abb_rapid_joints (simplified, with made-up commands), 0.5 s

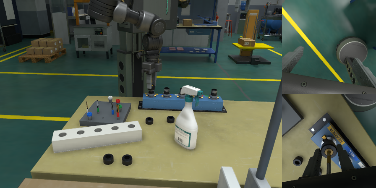R joints 87 42 -109 121 -73 -13 147, 417 -275 118, 0 0 -100, -35 94 0, 35. L joints -6 132 7 113 -69 38 126, 376 510 441, 0 0 -100, 0 -100 0, 110. Torso joints 751. Base. Camera 1182 -933 503, -73 56 -39, 61 79 0
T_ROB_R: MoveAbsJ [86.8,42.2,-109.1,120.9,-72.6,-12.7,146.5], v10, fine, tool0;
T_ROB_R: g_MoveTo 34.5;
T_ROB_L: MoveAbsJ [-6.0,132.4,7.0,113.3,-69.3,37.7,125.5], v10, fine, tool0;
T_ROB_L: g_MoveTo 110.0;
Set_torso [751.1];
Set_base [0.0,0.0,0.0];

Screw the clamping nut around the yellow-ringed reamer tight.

T_ROB_R: MoveAbsJ [86.6,42.1,-109.2,120.6,-72.4,-12.9,168.7], v10, fine, tool0;
T_ROB_R: g_MoveTo 24.4;
T_ROB_L: MoveAbsJ [-6.2,132.3,7.0,113.5,-69.2,37.4,125.7], v10, fine, tool0;
Set_torso [752.9];
Set_base [-0.3,0.0,0.0];
